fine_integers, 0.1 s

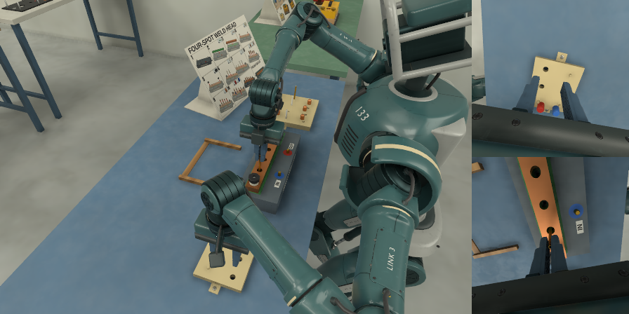R 353 75 127, 0 0 -100, -100 0 0, 5. L 329 402 121, 0 1 -100, 100 1 0, 35. Base. Camera 184 723 736, 26 -69 -68, -94 -35 -1
35328,7510,12737,-22196,22225,71,465,32939,40165,12114,-22076,-22215,-83,3526,0,0,0

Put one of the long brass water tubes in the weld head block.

35326,7509,12037,-22192,22208,62,0,32925,40170,12115,-22077,-22216,-83,3526,0,-2,2
